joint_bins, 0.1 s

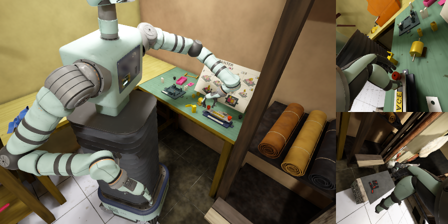R joints -36 31 3 141 39 -69 34, 242 -321 66, 0 0 -100, 100 0 0, 81, tips 13 -10 103, 18 89 104, 3 90 105. L joints 58 54 -71 74 141 -120 -101, 415 307 61, 0 1 -100, 99 14 0, 31, tips 13 -17 104, 20 -61 105, 6 -61 105. Torso joints 255. Base. Camera 439 -581 725, -23 73 -64, 95 30 0

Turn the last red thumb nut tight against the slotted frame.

128 128 128 128 128 128 128 255 128 128 128 128 128 128 128 128 128 120 136 135 131 130 151 144 98 128 128 128 128 128 128 128 128 128 128 128 128 128
